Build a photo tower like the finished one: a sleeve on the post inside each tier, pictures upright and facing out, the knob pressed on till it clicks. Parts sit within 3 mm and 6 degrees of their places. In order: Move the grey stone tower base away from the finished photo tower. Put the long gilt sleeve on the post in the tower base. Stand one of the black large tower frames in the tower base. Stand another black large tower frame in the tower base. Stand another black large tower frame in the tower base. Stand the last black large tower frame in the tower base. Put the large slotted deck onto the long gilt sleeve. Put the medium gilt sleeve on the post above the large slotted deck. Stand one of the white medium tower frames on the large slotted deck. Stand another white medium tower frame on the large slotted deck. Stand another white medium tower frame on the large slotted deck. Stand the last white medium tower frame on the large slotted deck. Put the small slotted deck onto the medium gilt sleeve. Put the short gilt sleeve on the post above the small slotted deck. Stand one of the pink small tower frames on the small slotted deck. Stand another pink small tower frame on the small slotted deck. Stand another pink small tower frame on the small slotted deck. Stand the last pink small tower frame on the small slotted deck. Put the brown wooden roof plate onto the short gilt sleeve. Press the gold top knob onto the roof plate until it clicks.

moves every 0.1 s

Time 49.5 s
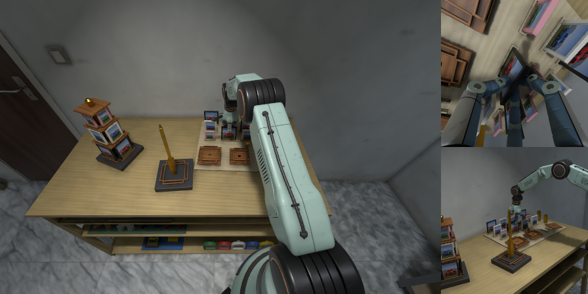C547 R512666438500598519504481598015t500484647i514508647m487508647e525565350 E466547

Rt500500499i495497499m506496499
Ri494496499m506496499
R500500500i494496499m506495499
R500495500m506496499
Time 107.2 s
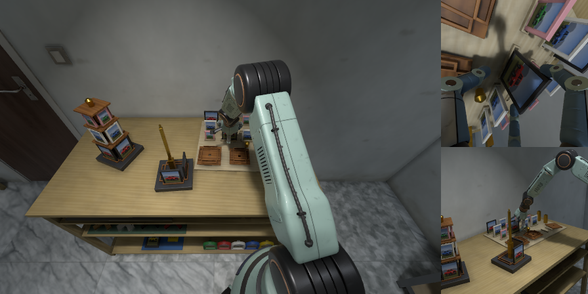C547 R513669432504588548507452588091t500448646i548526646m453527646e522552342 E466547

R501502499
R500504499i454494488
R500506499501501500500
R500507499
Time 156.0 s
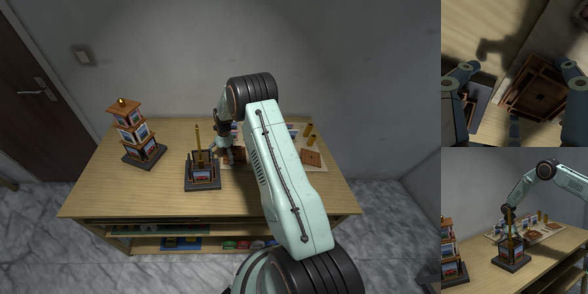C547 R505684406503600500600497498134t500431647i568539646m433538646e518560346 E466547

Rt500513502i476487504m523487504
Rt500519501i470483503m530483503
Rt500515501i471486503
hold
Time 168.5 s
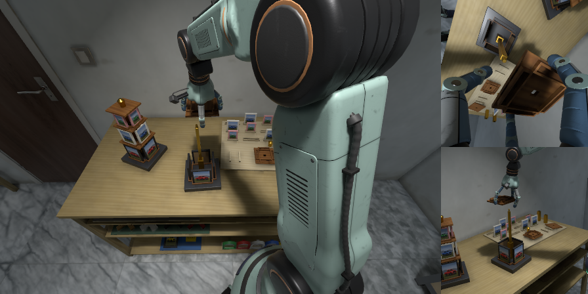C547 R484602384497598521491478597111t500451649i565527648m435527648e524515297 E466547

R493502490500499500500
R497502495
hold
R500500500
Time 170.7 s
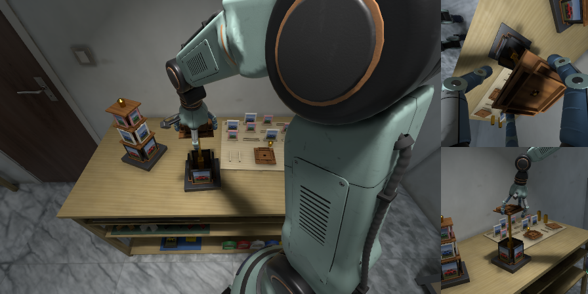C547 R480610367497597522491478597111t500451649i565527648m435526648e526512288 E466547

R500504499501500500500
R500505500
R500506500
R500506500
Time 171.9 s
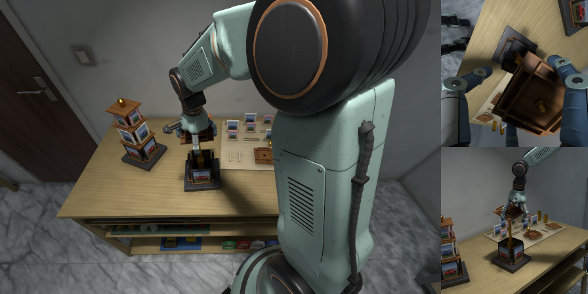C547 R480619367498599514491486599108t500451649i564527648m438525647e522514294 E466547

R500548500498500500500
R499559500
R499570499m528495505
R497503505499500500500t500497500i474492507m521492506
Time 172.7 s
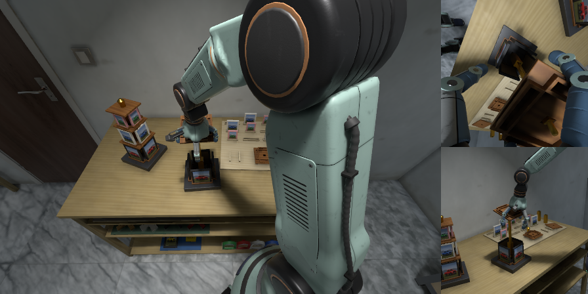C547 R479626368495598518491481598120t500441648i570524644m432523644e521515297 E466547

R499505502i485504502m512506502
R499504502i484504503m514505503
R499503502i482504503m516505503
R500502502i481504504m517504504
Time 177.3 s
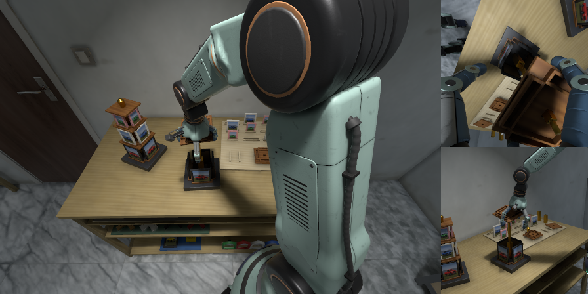C547 R480626367496599516491484598118t500441648i566532645m438530645e522515296 E466547

R499500499499500500500
R499499499498500501500
R499498499497500502500
R499498499497499503500
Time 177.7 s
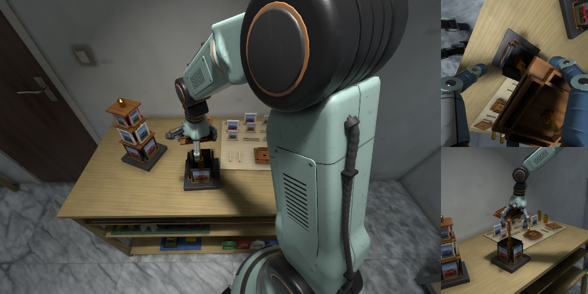C547 R480625366494599513492487599115t500443648i564531645m438529645e522515296 E466547

R499497499496499503500
R499497499496500503500
R499498499497500502500
R500499499498500501500
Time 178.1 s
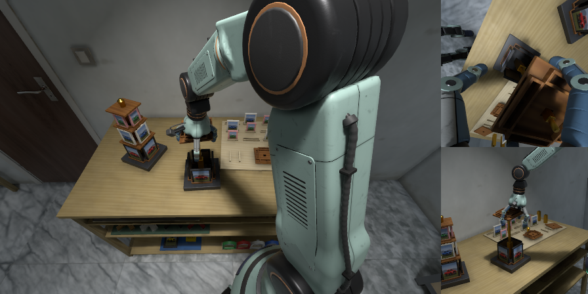C547 R479624366490599508492492599115t500443648i564530645m438528645e522515297 E466547

hold
hold
hold
R500499499500500501500t500503500i479495503m521496502
R500499499499500502500t500504500i478494503m521495502
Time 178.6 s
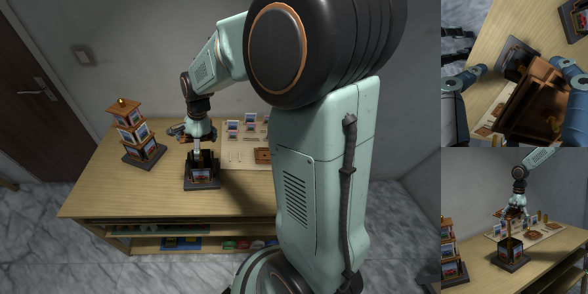C547 R479624366489599507492492599114t500443648i564530645m439528645e523515297 E466547

R500499500499500502500i477494503m521495502
R500500500499500502500
R500501499
R500503499
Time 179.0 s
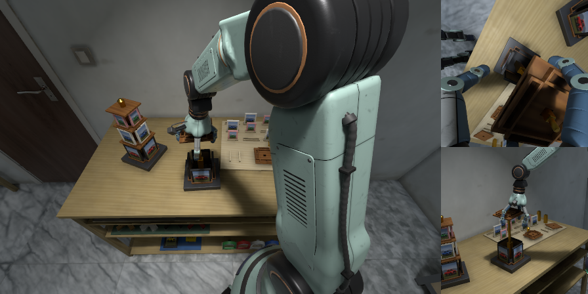C547 R479624366487599505492494600110t500446648i564528645m441526645e523515298 E466547

R500504499
R500504500
R500505500
R500505499
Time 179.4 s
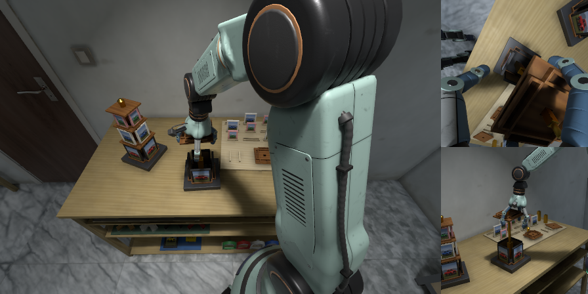C547 R479626366487599505492494600109t500447648i564528645m441526645e522516299 E466547

R500504499
R500503500
R500502500
hold
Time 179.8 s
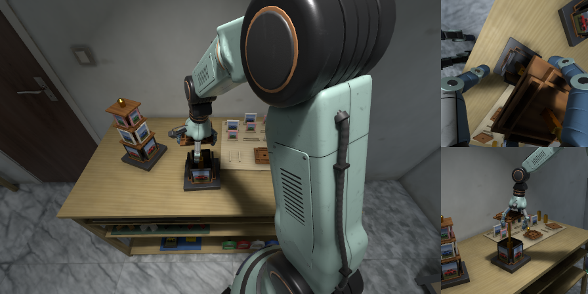C547 R479627366487599505492494600109t500447648i564528645m441526645e522516299 E466547

hold
hold
R500504499
R500508499
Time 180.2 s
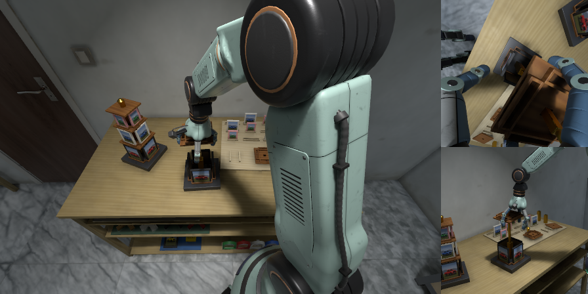C547 R479628366487599505492494600109t500447648i564528645m441526645e522516300 E466547

R500513500
R500517500
R500519500
R500518500
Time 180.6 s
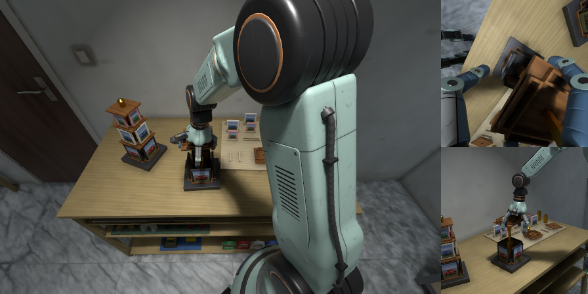C547 R479635366487599505492494600109t500447648i564528645m440526645e520518303 E466547

R500515499
R500510500
R500505500
hold
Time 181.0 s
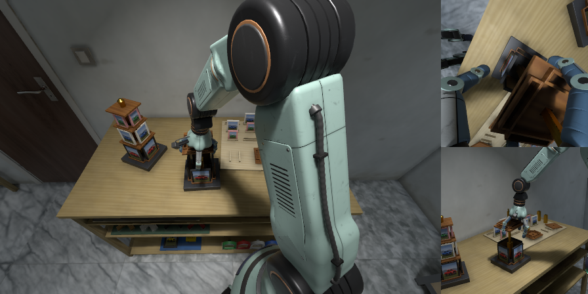C547 R479640366487599505492494600109t500447648i564528645m440526645e519520305 E466547

hold
hold
hold
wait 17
R500503499
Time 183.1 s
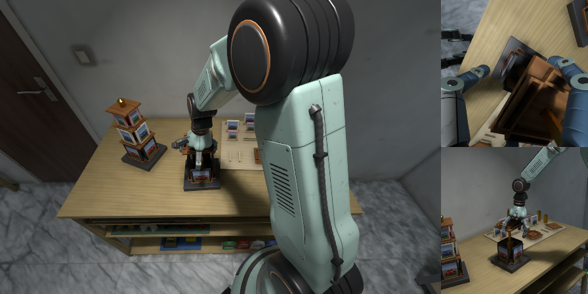C547 R479640366487599505492494600109t500447648i564528645m440526645e519520305 E466547

R500507499
R500512500
R500515500
R500517500
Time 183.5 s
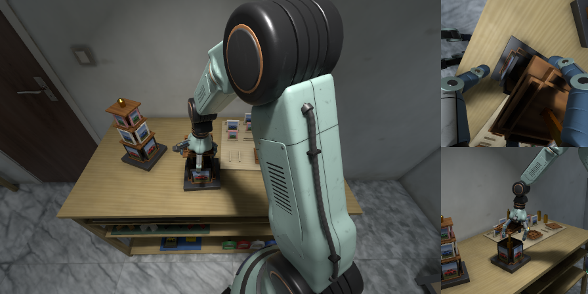C547 R479645366487599505492494600109t500447648i564528645m440526645e517522308 E466547

R500517500
R500517500
R500516500
R500512500
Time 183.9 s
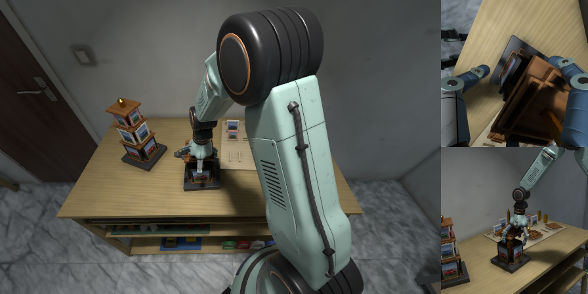C547 R479652366487599505492494600109t500447648i564528645m440526645e515525312 E466547

R500509500
hold
hold
R500500500
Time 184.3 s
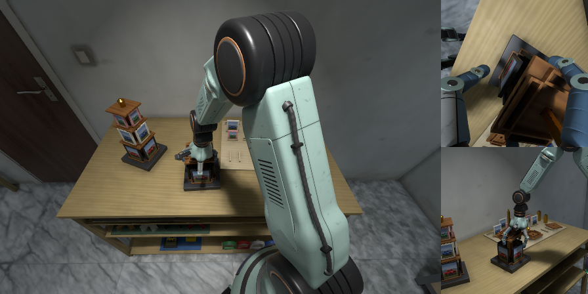C547 R479655366487599505492494599109t500447648i564528645m440526645e514526313 E466547

hold
hold
R500502500
R500504499i479495504m518496503
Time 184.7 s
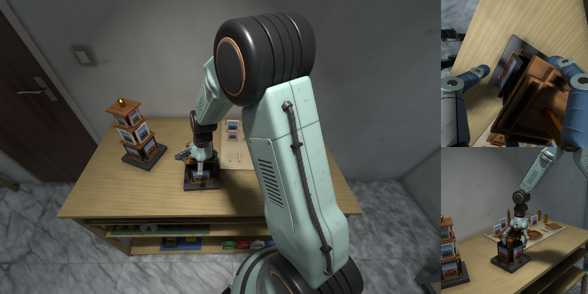C547 R479655366487599505492494599109t500447648i564528645m440526645e514526313 E466547

R500503499t500493501i486498504m512500504
R500502498t500481501i498506504m498508504
R499502497t500475499i507511502m490513502
Rt500479497i508511500m489514500
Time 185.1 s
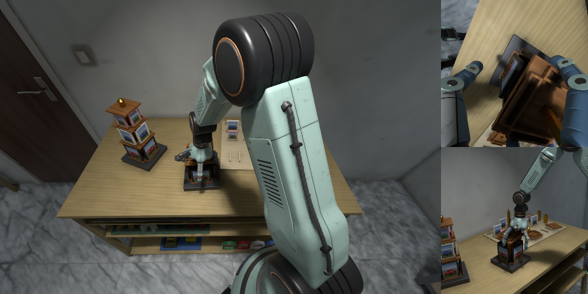C547 R479655365488599506492493599130t500430649i567533647m432532647e514526313 E466547

R499502499t500488498i506509499m494512500
Rt500495499i502505499m498507500
Ri499502500m503506501
Rm507503502
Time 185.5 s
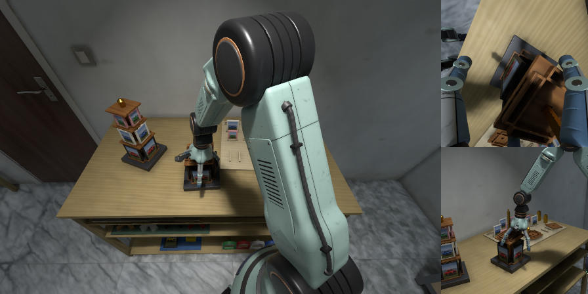C547 R479656365487599505493494600142t500418647i573542646m421543644e514526313 E466547

Ri498499501m509502503
Ri498499501m509500503
R498501500500499500500m509499503
Ri497499501m509499503
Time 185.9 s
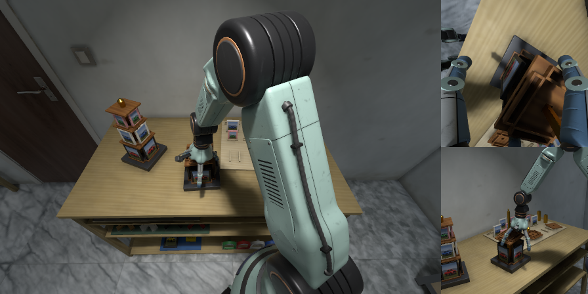C547 R479656365486599506493493600142t500418647i572541646m425544645e514526313 E466547

Rm509498503
Rm509498503
R498500501i498500500m509497503
R498500501499499502500
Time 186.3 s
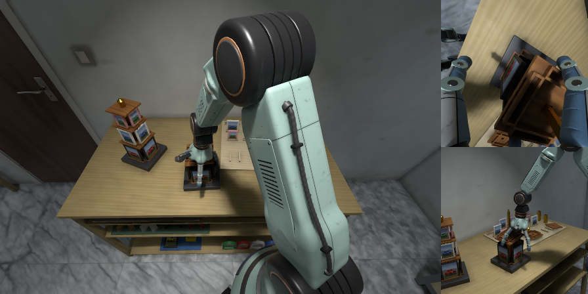C547 R479656365486599506493493599142t500418647i570540647m428543646e514526313 E466547

R498499500499499504500m508497503
R498497500499499506500i500501500
R498496500499499508500i501501500
R499496500499499508500i502500500m507497503
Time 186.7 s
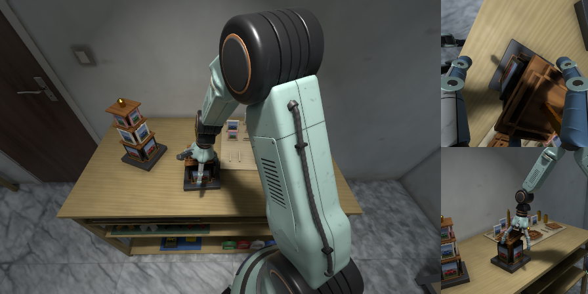C547 R479654365478597505493493600142t500418647i570541647m430542646e516525313 E466547

R499496500499499508500
R499496500499499508500
R500496500499499508500m505497503
R500496500499499508500m504497502
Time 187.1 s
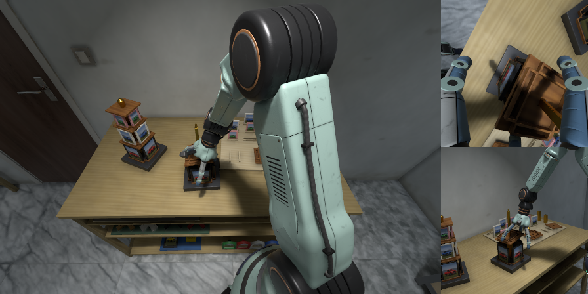C547 R479652365467594504493493600142t500418647i571541647m431542647e520524313 E466547

R500496500499499508500
R500496500499500508500m503497502
R500496500499500508500
R500497500500500506500m501497501
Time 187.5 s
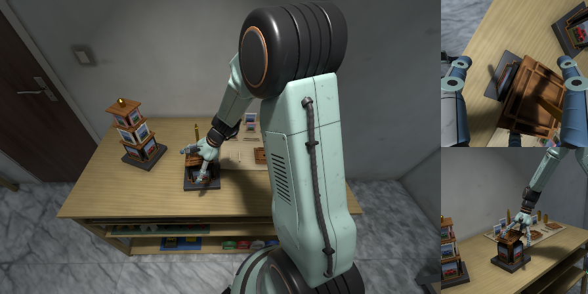C547 R479650365456590503494494600142t500418647i571541647m431541648e523524313 E466547

hold
Rm501498501
R499500500m500498500
Rm500499500
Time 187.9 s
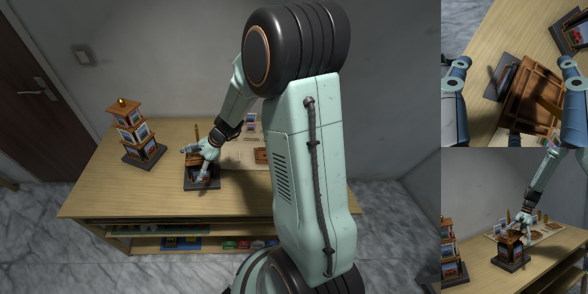C547 R479650365454589503494493600142t500418647i571541647m430540648e523523314 E466547

hold
Rm500499500
hold
Rm500499500
R501500500m500500501
Rm500501500
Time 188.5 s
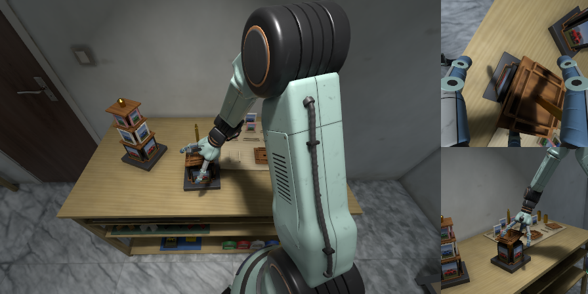C547 R479649365454589503494493600142t500418647i571541647m429540647e523523314 E466547

R502501500
hold
R502501500
hold
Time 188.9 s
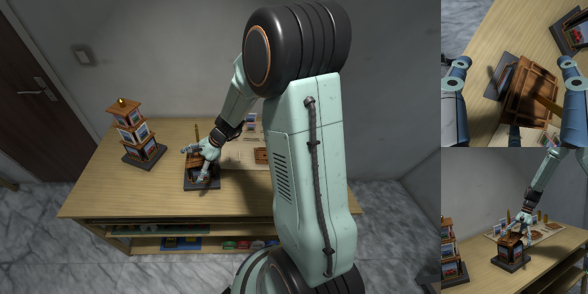C547 R480650365454589503494493600142t500418647i571541647m430541647e523523314 E466547

R501500500m499500500
R501500501499499501500
R501501501
R501501500
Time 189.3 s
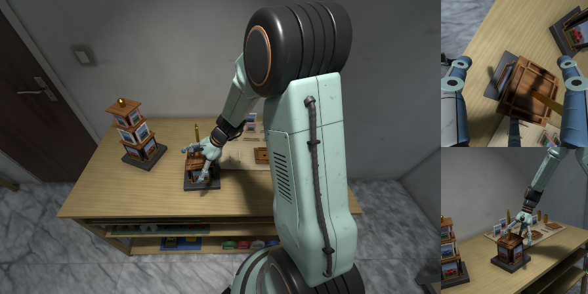C547 R480650365453588502494494600142t500418647i571541647m429541647e524524314 E466547

R500501500500500500500
hold
Rm501500500
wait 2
R500502500
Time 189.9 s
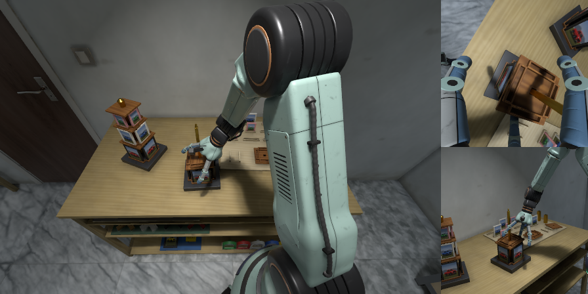C547 R480650365454589503494494600142t500418647i571541647m429541646e524523314 E466547

hold
R500503500m501500500
hold
R500503500
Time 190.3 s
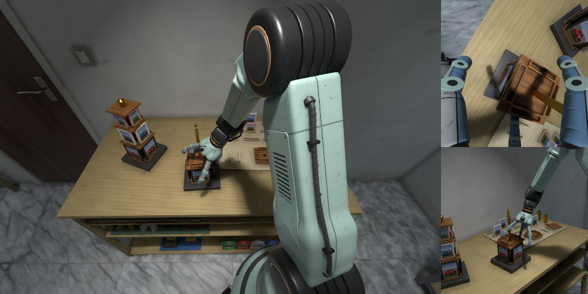C547 R480650365454589503494493600142t500418647i571541647m430541646e524524314 E466547

R501503500
R502502501
R502502501m499499500
R502502501
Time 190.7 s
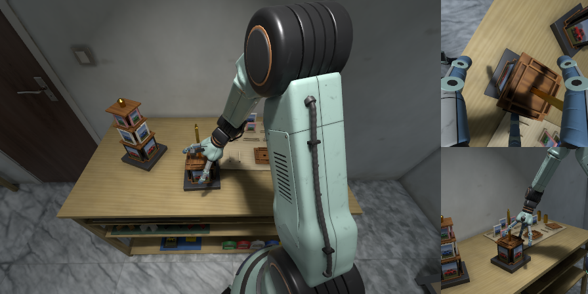C547 R481650365454589503494493600142t500418647i571541647m430541646e524524314 E466547

R502502500
R502502500
hold
Rm498499501
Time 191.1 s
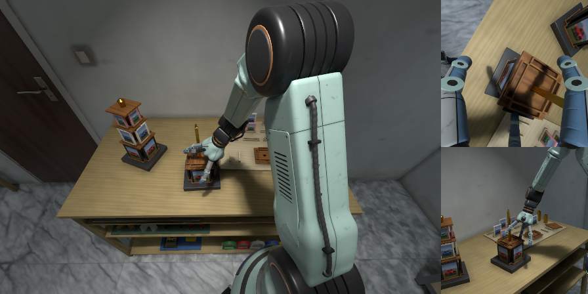C547 R482650365454589503494493600142t500418647i571541647m430541646e524523314 E466547

hold
hold
hold
Rm501499500
R500502501499500502500m502499500
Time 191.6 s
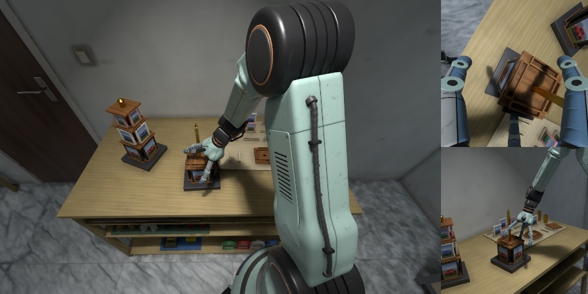C547 R482650365455589504494493600142t500418647i571541647m427541647e524523314 E466547

R500502501499500503500
R499501500499499504500
R499500500499499504500
R500500500498500505500
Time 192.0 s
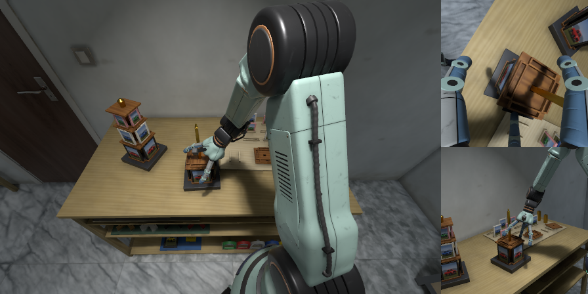C547 R482650365451587503494493600142t500418647i571541647m429540647e525523315 E466547

R500500500498500505500
R500500500499500505500
R500500500499500505500
R500500500499499505500m499500500
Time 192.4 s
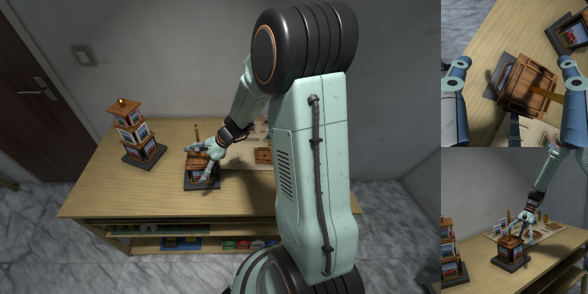C547 R482649365446584503495493600142t500418647i571541647m430541647e526524315 E466547

R500500500499499505500
R499500500499500505500
R499501500499500504500
R500501500499500503500m499500500
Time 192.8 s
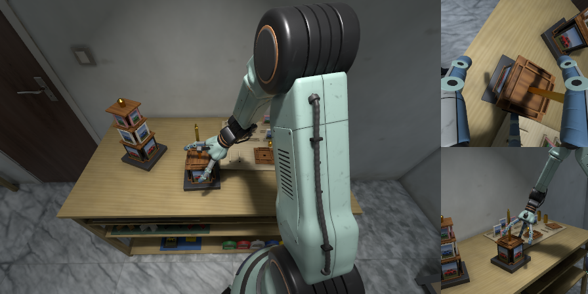C547 R482648365442581502495494600142t500418647i571541647m429541647e527524316 E466547

hold
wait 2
R500501500m499500499
R500500500
hold
